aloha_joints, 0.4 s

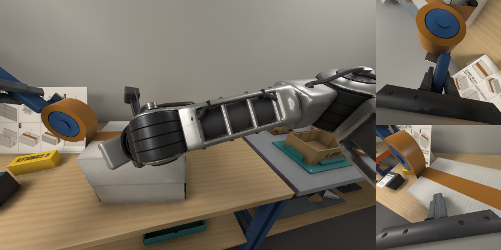R joints 103 8 -91 116 47 -65 79, 397 154 208, 60 57 -56, 69 -72 0, 0. L joints 144 93 -116 105 111 -57 -144, 471 392 314, 78 -42 -46, -2 72 -70, 25. Torso joints 346. Base. Camera 129 -1 424, 87 -1 -50, -1 -100 0
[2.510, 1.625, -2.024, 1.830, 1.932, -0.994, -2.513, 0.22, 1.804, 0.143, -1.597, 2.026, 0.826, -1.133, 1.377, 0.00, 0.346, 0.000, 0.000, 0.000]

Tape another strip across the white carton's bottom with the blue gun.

[2.510, 1.576, -1.988, 1.848, 1.869, -1.032, -2.471, 0.11, 1.795, 0.136, -1.612, 2.012, 0.849, -1.127, 1.363, 0.00, 0.345, 0.000, 0.000, 0.000]
